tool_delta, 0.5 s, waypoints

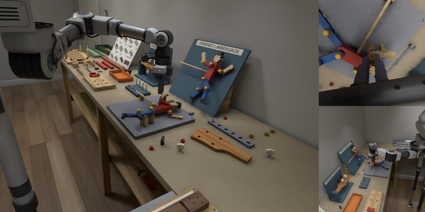R 24 332 869, 0 100 0, 21 0 98, 12. Base. Camera 440, 2 43 90, 100 -5 0

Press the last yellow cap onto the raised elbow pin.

R500500518499500501488 B500500500
